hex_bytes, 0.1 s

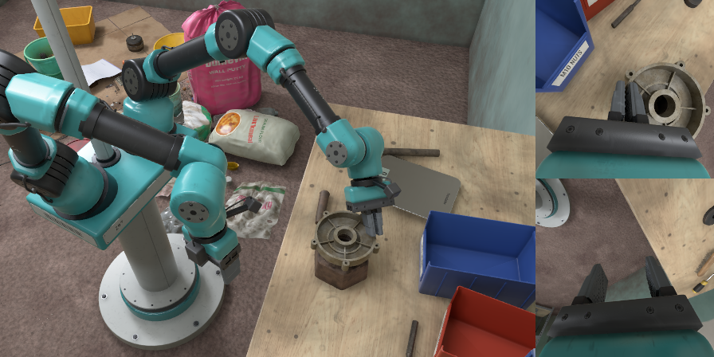R -118 809 491, 8 99 -11, 76 -13 -64, 60. L 212 900 632, 15 72 -68, -98 0 -21, 6. Camera 1016, -2 75 66, 100 3 0

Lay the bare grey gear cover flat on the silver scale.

8008008008008008005CA7A07417498448027B5FFF
